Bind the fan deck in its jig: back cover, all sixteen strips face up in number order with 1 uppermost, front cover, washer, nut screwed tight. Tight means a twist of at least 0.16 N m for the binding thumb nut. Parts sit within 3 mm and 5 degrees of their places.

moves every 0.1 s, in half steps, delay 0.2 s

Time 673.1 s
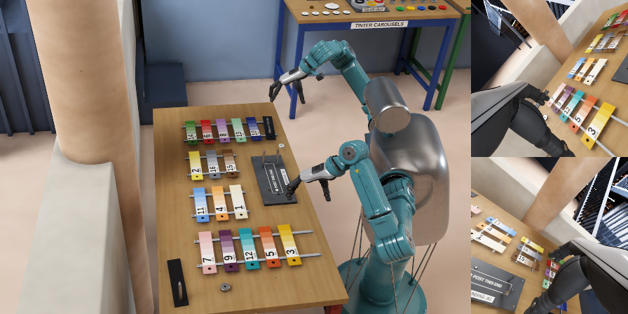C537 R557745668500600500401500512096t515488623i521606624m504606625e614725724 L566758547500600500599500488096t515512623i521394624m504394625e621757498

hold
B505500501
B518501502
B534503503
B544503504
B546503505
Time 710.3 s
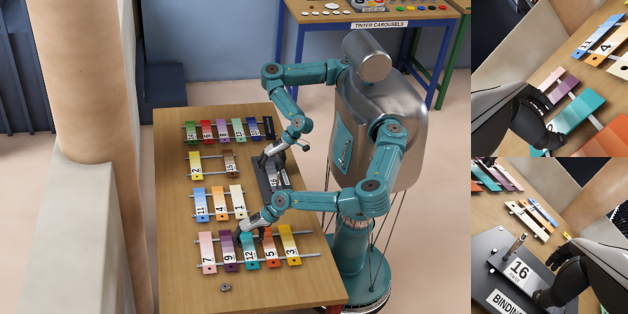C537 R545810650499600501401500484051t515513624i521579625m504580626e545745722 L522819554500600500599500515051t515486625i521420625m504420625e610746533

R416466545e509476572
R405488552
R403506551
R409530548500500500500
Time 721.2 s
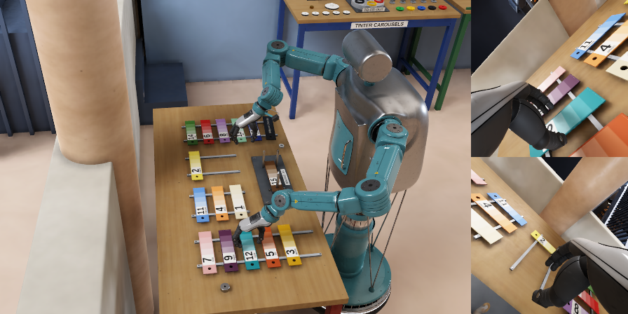C537 R514800678501600500401501484051t515514625i521579625m505580625e553739755 L522819554500600500599500515051t515486625i521420625m504420625e610746532

R420530572
R418530572e511510518
R418530570
R418528572
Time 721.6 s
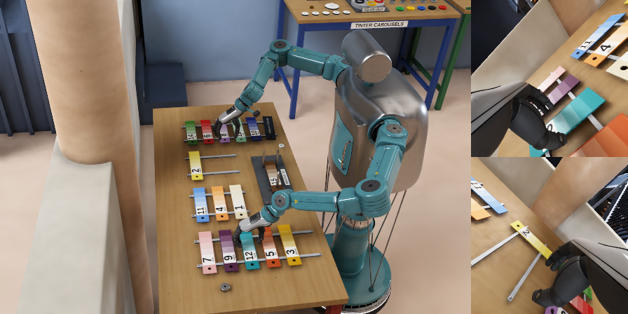C537 R494806695501600500401501484051t515514625i521579625m505580625e556743761 L522819554500600500599500515051t515486625i521420625m504420625e610745532

R420530572
R418528570
R418528570
R418528570
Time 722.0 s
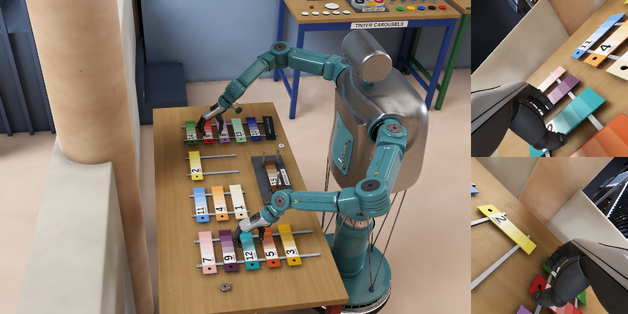C537 R477813710501600500401501484051t515514625i521579625m505580625e556747759 L522819554500600500599500515051t515486625i521420625m504420625e610745533

R422528567
R439522553
R458514536
R479508517
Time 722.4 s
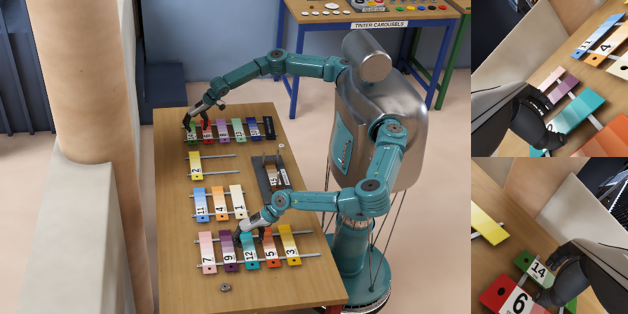C537 R462818723501600500401501484051t515514625i521579625m505580625e552753751 L522819554500600500599500515051t515486625i521420625m504420625e610745533

hold
hold
hold
R500514500
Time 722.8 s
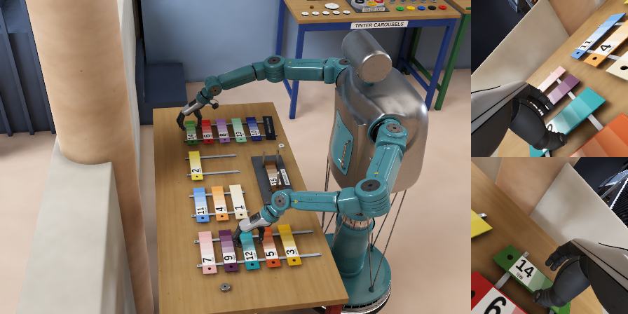C537 R459819726500600500401500484051t515514625i521579625m505580625e551755747 L522819554500600500599500515051t515486625i521420625m504420625e610745533

R502526500
R502532500
R500528500
R500518500
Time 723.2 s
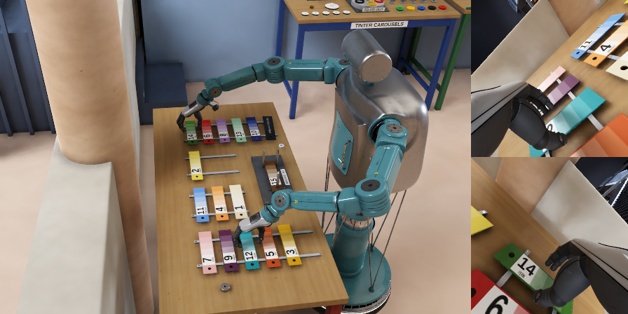C537 R459823726500600500401500484051t515514625i521579625m505580625e551757746 L522819554500600500599500515051t515486625i521420625m504420625e610745533

hold
hold
Rt500504500i500497500m500497500
Rt500506500i500495500m500495500
Ri500495500m500495500
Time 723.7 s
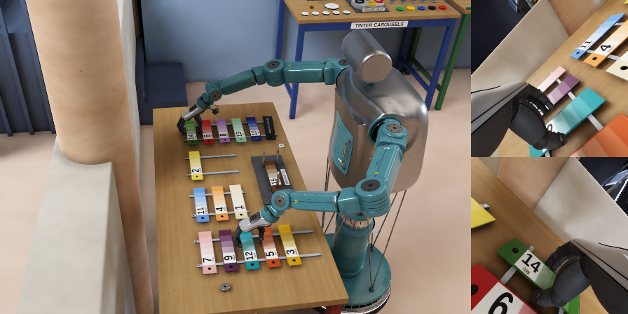C537 R459826726500600500401500484047t515515625i521578625m505578625e551758745 L522819554500600500599500515051t515486625i521420625m504420625e610745533

Rt500505500i500495500m500495500
Rt500501500i500499500m499500500
Rt500507499i500496499m500498499
Rt501514498i500493499m500497499
Rt501517496i499490498m500495498
Rt501516497
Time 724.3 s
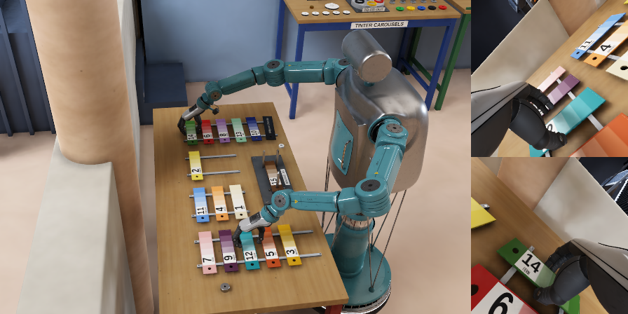C537 R459826726500600500401500484041t515519625i521574625m504575625e551758745 L522819554500600500599500515051t515486625i521420625m504420625e610745533

Rt501516497i499489498m500493499
R500498500
R500484498
R503470496e501474516
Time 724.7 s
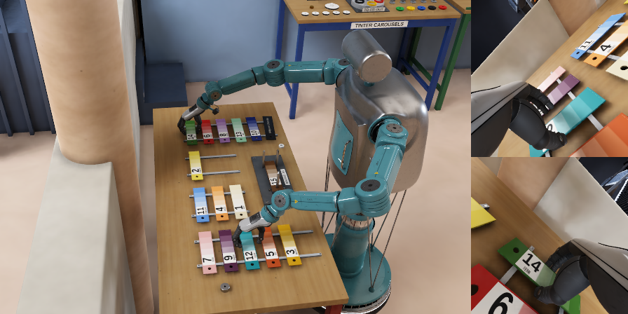C537 R459825726500600500401500484040t515519624i521574625m504575625e551758745 L522819554500600500599500515051t515486625i521420625m504420625e610745533

R517462484
R537464470
R558468453
R570472440
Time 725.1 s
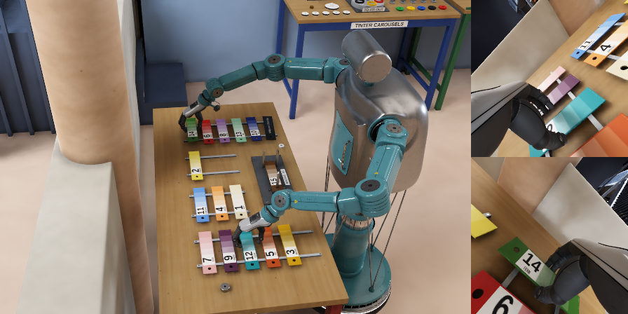C537 R462819723500600500401500484040t515519624i521574625m504574626e552752752 L522819554500600500599500515051t515486625i521420625m504420625e610745533

R578472431
R578472430
R578474431e506476513
R578472431
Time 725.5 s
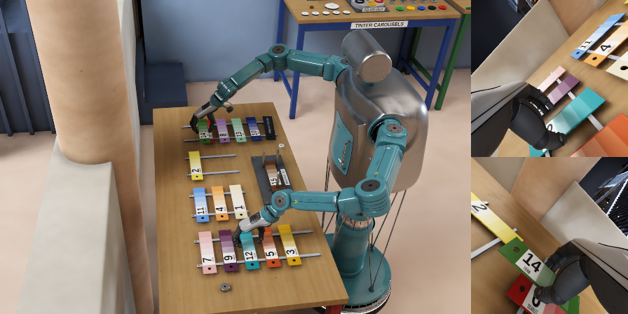C537 R478813710499600501401500485040t515519624i521574625m504574626e556746760 L522819554500600500599500515051t515486625i521420625m504420625e610745533

R578472431
R578474431
R578474431
R578472431
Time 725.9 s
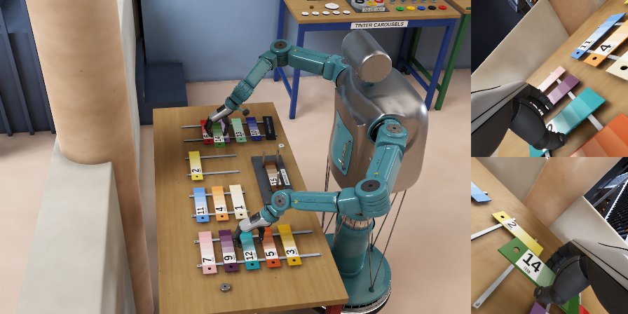C537 R494807695499600500401499485040t515519624i521574625m504574626e556742761 L522819554500600500599500515051t515486625i521420625m504420625e610746532

R578472431e484480471
R576474431
R576476433
R578478431
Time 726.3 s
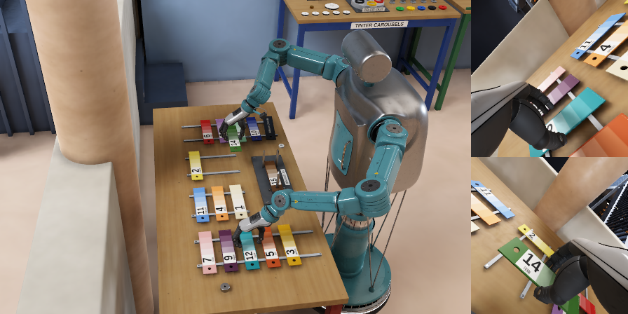C537 R513800679500600500401500485040t515519624i521574625m504574626e553739755 L522819554500600500599500515051t515486625i521420625m504420625e610746532

R580482432
R580488432t500516497i500489498e478488434
R578492430e478490422
R578494430e481492416
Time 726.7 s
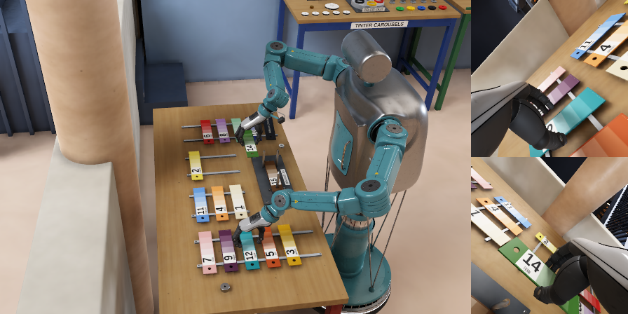C537 R527797667500600500401500485040t515519624i521574625m504574626e549737743 L522819554500600500599500515051t515486625i521420625m504420625e610745533

R578500431e486500409
R573504437e489502415
R554514454
R531516473
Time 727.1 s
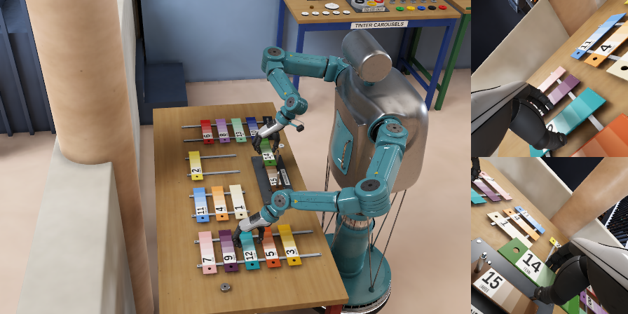C537 R545797651500600500401500484040t514519624i521574625m504574626e545736725 L522819554500600500599500515051t515486625i521420625m504420625e610745533

R512512490
hold
hold
R500500500
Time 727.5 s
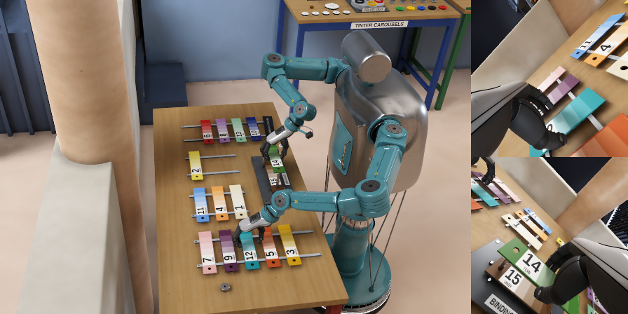C537 R548799649500600500401500484040t514519624i521574625m504574626e545738719 L522819554500600500599500515051t515486625i521420625m504420625e610746532

hold
R500506498502500500500
R500514498
R500518500502500500500
R500518500
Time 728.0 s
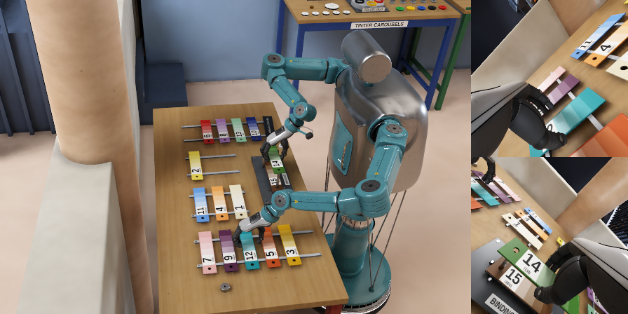C537 R548801649500600501401500484040t514519624i521574625m504574626e545739719 L522819554500600500599500515051t515486625i521420625m504420625e610746532

R500516500
R500514500
R500510500
hold
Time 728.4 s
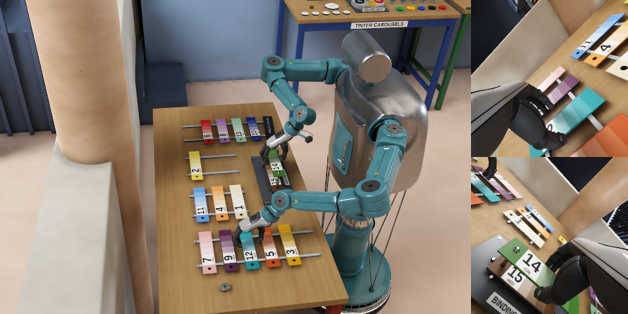C537 R548804649500600501401500484040t514519624i521574625m504574626e545741718 L522819554500600500599500515051t515486625i521420625m504420625e610746532

R500500500
hold
R500502500
R500512500
R500526500
R500540500
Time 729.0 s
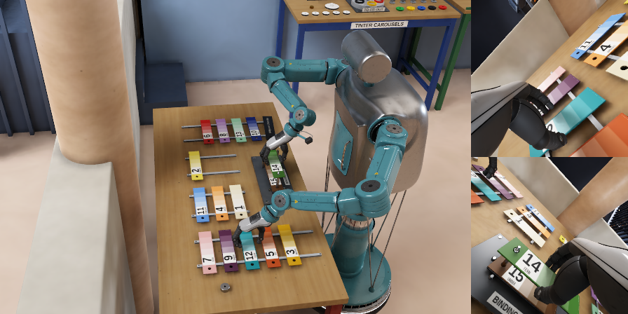C537 R548805649500600501401500484040t514519624i521574625m504574626e545742718 L522819554500600500599500515051t515486625i521420625m504420625e610746532

R502548500e501522494
R500550500
R500548500
R500538500
